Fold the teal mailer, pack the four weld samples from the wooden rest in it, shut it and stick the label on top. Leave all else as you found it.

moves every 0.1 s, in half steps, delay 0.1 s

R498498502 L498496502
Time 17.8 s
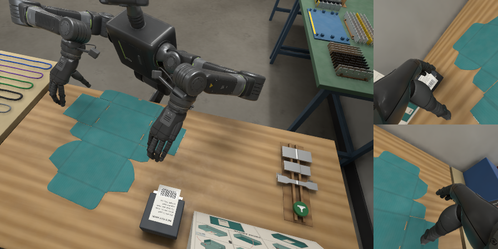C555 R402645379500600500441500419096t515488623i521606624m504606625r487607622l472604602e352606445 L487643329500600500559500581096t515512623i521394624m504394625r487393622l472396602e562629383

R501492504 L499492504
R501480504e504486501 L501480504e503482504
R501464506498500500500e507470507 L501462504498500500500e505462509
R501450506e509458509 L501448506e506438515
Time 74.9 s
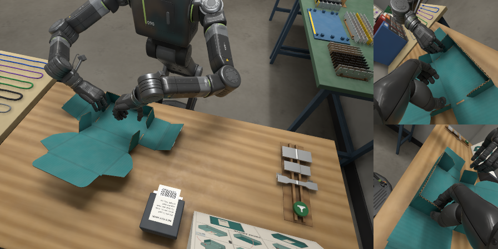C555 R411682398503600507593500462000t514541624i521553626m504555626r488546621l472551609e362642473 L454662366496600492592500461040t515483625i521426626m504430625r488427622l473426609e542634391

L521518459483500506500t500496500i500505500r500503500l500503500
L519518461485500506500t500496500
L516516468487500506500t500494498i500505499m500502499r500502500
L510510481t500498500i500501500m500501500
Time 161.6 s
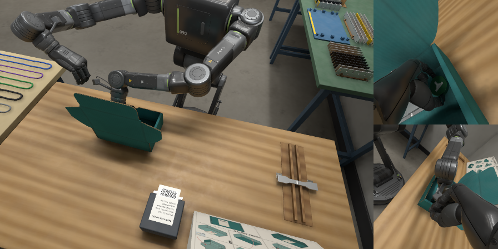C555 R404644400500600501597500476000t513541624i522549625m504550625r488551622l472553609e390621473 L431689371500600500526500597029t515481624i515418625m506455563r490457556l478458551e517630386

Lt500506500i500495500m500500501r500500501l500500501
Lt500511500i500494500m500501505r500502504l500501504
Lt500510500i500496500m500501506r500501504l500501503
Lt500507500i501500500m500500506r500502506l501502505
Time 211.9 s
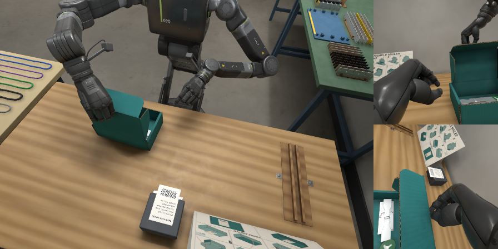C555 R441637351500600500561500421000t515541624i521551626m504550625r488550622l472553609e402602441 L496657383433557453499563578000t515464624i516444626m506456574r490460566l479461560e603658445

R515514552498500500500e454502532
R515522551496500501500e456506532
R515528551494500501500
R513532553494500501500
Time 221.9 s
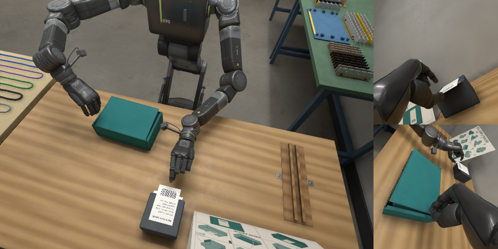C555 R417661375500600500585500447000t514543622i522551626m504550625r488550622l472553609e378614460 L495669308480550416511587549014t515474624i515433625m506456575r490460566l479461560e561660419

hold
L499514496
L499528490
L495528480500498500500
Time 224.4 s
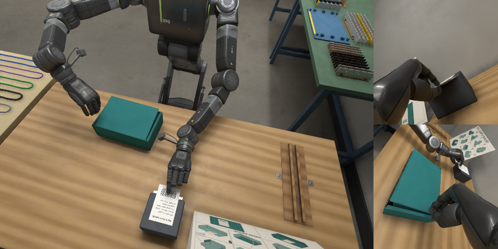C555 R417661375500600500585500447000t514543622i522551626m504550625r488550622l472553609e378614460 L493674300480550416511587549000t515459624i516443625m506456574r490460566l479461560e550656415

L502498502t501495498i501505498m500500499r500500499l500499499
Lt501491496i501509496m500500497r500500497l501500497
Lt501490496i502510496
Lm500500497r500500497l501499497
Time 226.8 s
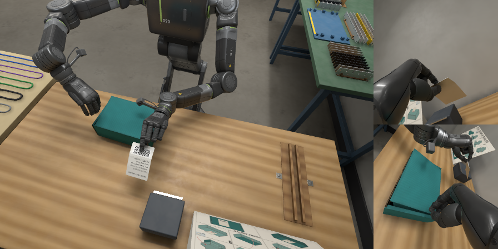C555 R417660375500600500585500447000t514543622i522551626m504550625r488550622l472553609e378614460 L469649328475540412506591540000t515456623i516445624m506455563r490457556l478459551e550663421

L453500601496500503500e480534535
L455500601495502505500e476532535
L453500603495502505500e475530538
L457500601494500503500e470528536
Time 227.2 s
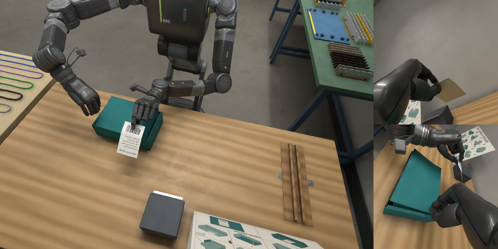C555 R417661375500600500585500447000t514543622i522551626m504550625r488550622l472553609e378614460 L460650349474536411504593537000t515456623i516445624m506455563r490457556l478459551e547670428

L455498601496500503500e467526537
L455498601497502504500
L455500599495502505500
L461508588
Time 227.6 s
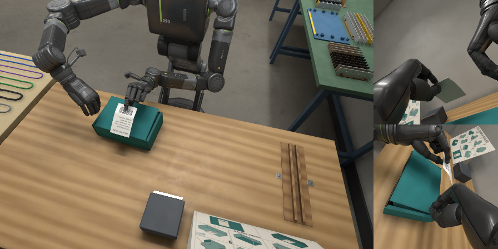C555 R417661375500600500585500447000t514543622i522551626m504550625r488550622l472553609e378614460 L450650369472533410502594534000t515456623i516445624m506455563r490457556l478459551e541676436

L471516570496500503500
L484518545
L493512521
hold
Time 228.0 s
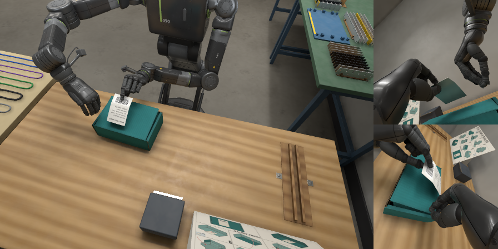C555 R417661375500600500585500447000t514543622i522551626m504550625r488550622l472553609e379614460 L444653382472531409501595532000t515456623i516445624m506455563r490457556l478459551e535679443

hold
hold
hold
hold
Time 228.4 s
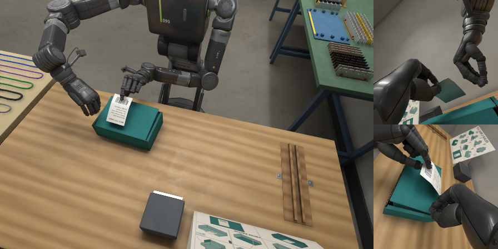C555 R417661375500600500585500447000t514543622i522551626m504550625r488550622l472553609e379614460 L444653382472531409501595532000t515456623i516445624m506455563r490457556l478459551e535679443

L504496501
L506496503
hold
hold
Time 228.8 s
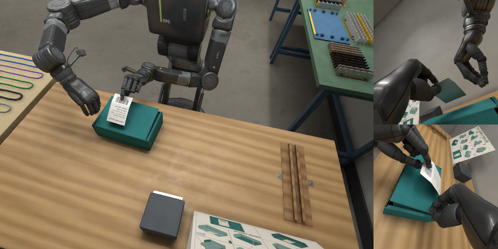C555 R417661375500600500585500447000t514543622i522551626m504550625r488550622l472553609e378614460 L444653382472531409501595532000t515456623i516445624m506455563r490457556l478459551e535679443

hold
R506494517492498487500
R513492535484496474500
R514490545479496466500
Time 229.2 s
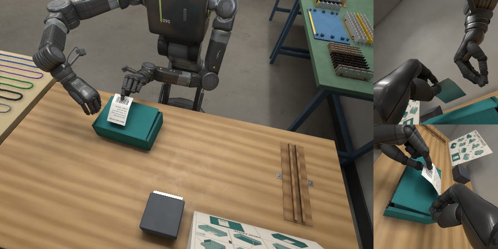C555 R418660377506600497585493447000t514543622i522551626m504550625r488550622l472553609e377615462 L444653382472531409501595532000t515456623i516445624m506455563r490457556l478459551e536679443

R514490545479496466500
R516490544479496466500
R518492544481496466500e477534557
R524502543484496472500e483528553
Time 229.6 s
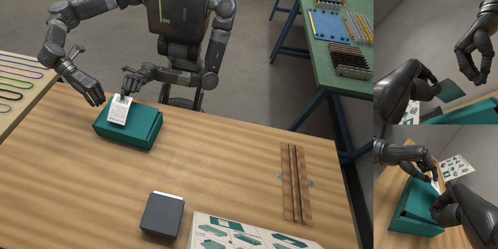C555 R421658385529594483581466453000t514543622i522551626m504550625r488550622l472553609e370623475 L444653382472531409501595532000t515456623i516445624m506455563r490457556l478459551e536679443

R530514542489496479500
R531524536494498489500
R526528527
R516526514
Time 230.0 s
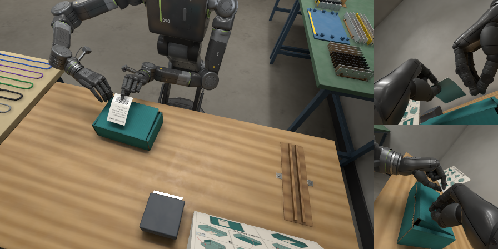C555 R427662393541588478577453457000t514543622i522551626m504550625r488550622l472553609e367628485 L444653382472531409501595532000t515456623i516445624m506455563r490457556l478459551e536679443

R509524505
R504522501
R502520502
R502514500
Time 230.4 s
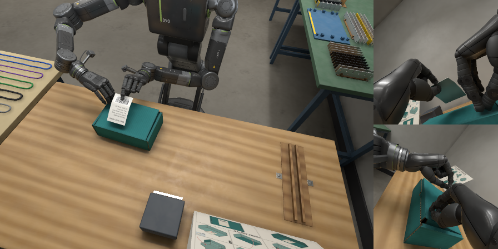C555 R428667394541588478577453457000t514543622i522551626m504550625r488550622l472553609e368630486 L444653382472531409501595532000t515456623i516445624m506455563r490457556l478459551e536679443

Rt501502499i500497499m500498499
Rt501509496i499493497m501497498
Rt502515494i499490496m501495498
Rt501507498i499495498m501498499
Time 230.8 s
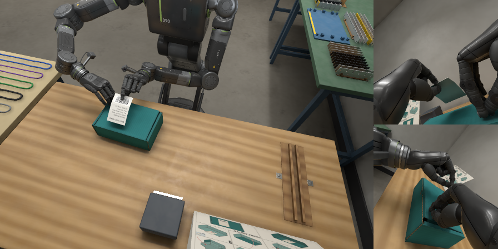C555 R428668394541588478577453457000t514544621i522550625m504549625r488550622l472553609e368631486 L444653382472531409501595532000t515456623i516445624m506455563r490457556l478459551e536679444

Rt500497501i500501500m500499500
Rm500500499
R502500502
R502504502
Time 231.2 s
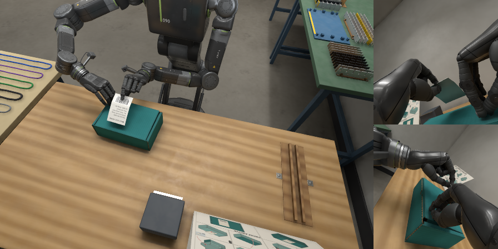C555 R428668393541588478577453457000t514544622i523552626m504550625r488550622l472553609e368631486 L444653382472531409501595532000t515456623i516445624m506455563r490457556l478459551e536679444

R502508502t500504498i499495498m500497499
R502510502t501511495i499491497m500495498
R502508502t501512494i499490496
Rt501508496i499493497m500496498
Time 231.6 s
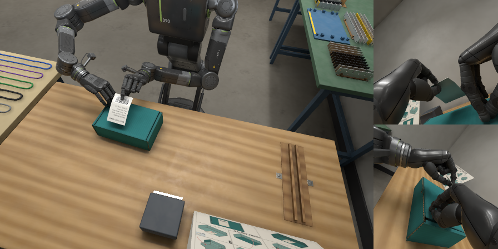C555 R428670394541588478577453457000t514546621i523550625m504550625r488550622l472553609e368632486 L444653382472531409501595532000t515456623i516445624m506455563r490457556l478459551e536679444

Rt502511495i498492497m501495498
Rt502511496i497493497
Rt502512496i497492497
Rt502512496
Ri497491496
Rt503512495
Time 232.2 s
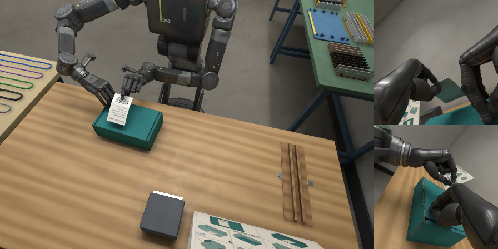C555 R428670394541588478577453457000t514547621i523550625m504550625r488550622l472553609e368632486 L444653382472531409501595532000t515456623i516445624m506455563r490457556l478459551e536679444

R504504501t502508497i498492497m500496498
R504508501t501500500i499497499m500498499
R504510501t501496501i500499500m499500500
R502510500t501503499i499495498m500498499
R502510500t503511496i499490496m500496498
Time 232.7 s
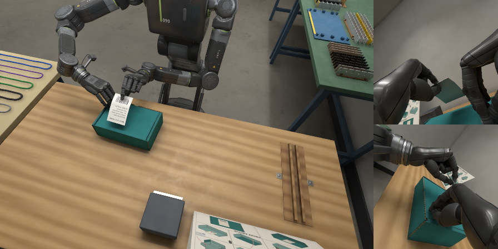C555 R428671394541588478577453457000t514546622i522552626m504550625r488550622l472553609e368633486 L444653382472531409501595532000t515456623i516445624m506455563r490457556l478459551e536679444

R502512500500500500500i498490496
Rt503513495i498490496m501494498
hold
Ri497489495m501494498
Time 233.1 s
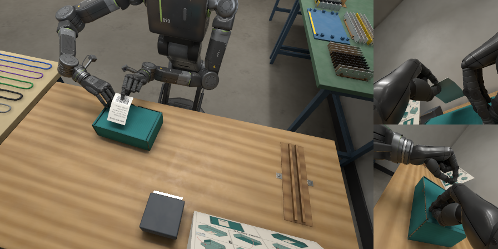C555 R428671394541588477577452457000t514548621i523550626m504551625r488550622l472553609e369633486 L444653383472531409501595532000t515456623i516445624m506455563r490457556l478459551e536679444

hold
hold
R502506502t504512495
R502500500t503508496i500491496m500495498
R502496500t502499500i501496499m500498499
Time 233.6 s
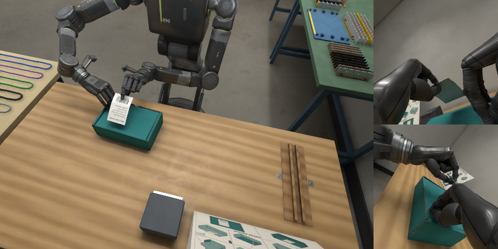C555 R428671394541588477577452457000t513548621i521551626m504551625r488550622l472553609e368633486 L444653383472531409501595532000t515456623i516445624m506455563r490457556l478459551e536679444

R504494499t502495501i501499500m500499500
R502492500t501495501
R502490502
R502490502
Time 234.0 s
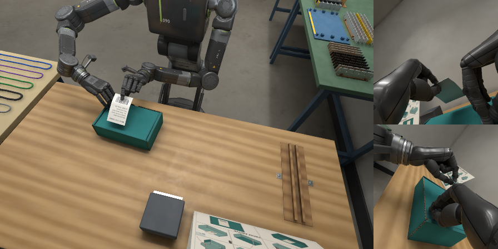C555 R428671394541588478577453457000t513545622i523551626m503551626r488550622l472553609e368633486 L444653382472531409501595532000t515456623i516445624m506455563r490457556l478459551e536679444

R504488501
R502484500
R502478500
R502468502e492480503
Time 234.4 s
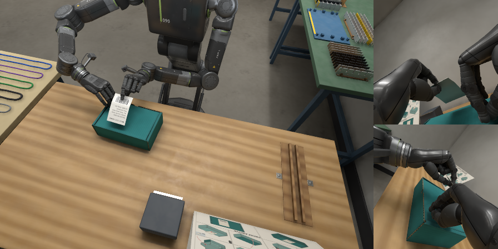C555 R428669394541588478577453457000t513545622i522551626m503550626r488550622l472553609e368632486 L444653382472531409501595532000t515456623i516445624m506455563r490457556l478459551e536679443

R502460502
R502468502
hold
hold
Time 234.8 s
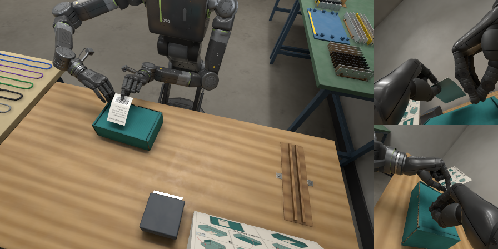C555 R428663394541588477577453457000t513545622i522551626m503550626r488550622l472553609e367629486 L444653382472531409501595532000t515456623i516445624m506455563r490457556l478459551e536679443

hold
hold
hold
R504498499
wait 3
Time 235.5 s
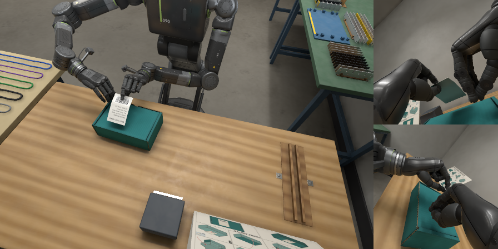C555 R428663393541588478577453457000t513545622i522551626m503550626r488550622l472553609e367629486 L444653382472531409501595532000t515456623i516445624m506455563r490457556l478459551e536679443

R490496471508502513500 L502508500
R478494440514502526500 L502516498
R473490421519504534500 L503524496
R478492422521504534500t500498500e539454410 L503524496
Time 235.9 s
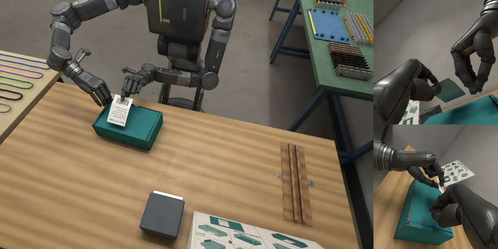C555 R424662386531594483581465454000t513544622i522551626m503550626r488550622l472553609e369626479 L444655382472531409501595532000t515456623i516445624m506455563r490457556l478459551e536680444

R500492427519506534500e548452409 L504524501504500499500e504500499
R530496436516504532500e557458412 L505524505508500497500e504502503
R558502448514504526500e560464419 L505522509514500496500
R570508463511502521500e556478436 L506524511521500493500
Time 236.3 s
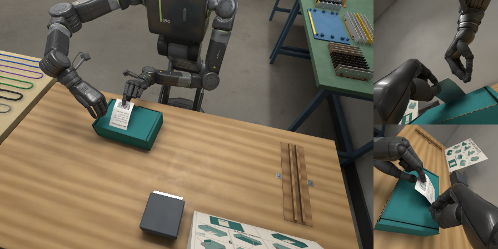C555 R425662372509599496585490448000t513544621i522551626m503550626r488550622l472553609e379618460 L445661382472535410502594535000t515456623i516445624m506455563r490457556l478459551e537680444

R565514475506502513500 L504520512527500492500
R550520483503502508500 L503520510531500490500
R535524489m500499499 L503516506531500490500
R527524492 L503510504529500492500
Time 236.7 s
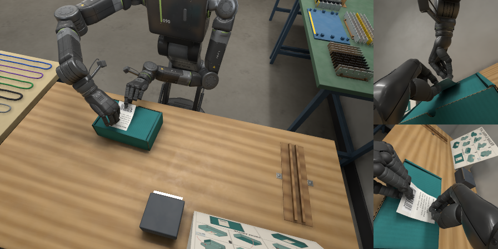C555 R437666367501600500584500447000t513544621i522551626m503550626r488550622l472553609e389615450 L445666384475553419507585553000t515456623i516445624m506455563r490457556l478459551e536682448

R518520498 L503504504520500495500
R508514501 L502500502
R504508501 L502498502502500500500
R502508502
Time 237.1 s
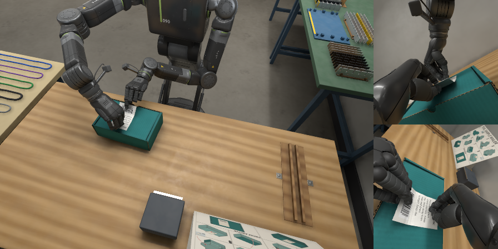C555 R439670366501600500584499446000t513544621i522550626m503550625r488550622l472553609e391617448 L445668384477563426510578562000t515456623i516445624m506455563r490457556l478459551e534682449

R502512502
R502514502i500501500
R500516502
hold
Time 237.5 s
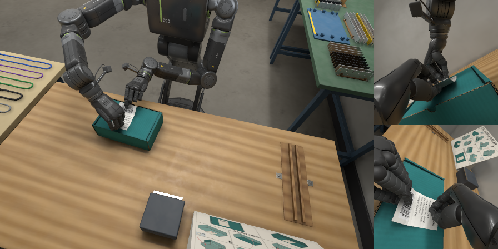C555 R440670366501600499584499446000t513543621i522549625m503549624r488550622l472553609e391618448 L445668385477563426510577562000t515456623i516445624m506455563r490457556l478459551e534682449

Rt500499501m500501501
Ri501502501
hold
Rt500498500
hold
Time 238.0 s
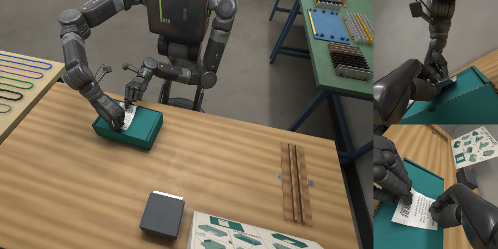C555 R440670365501600499584498446000t513543622i522549625m504549624r488550622l472553609e391618448 L445668385477563426510578562000t515456623i516445624m506455563r490457556l478459551e534682449

Lt500496499i501504499
Rm500502501 Lt499500500i500501500
Lt500501500i500499500
Lt500502500i500498500
Lt500502500i499497500
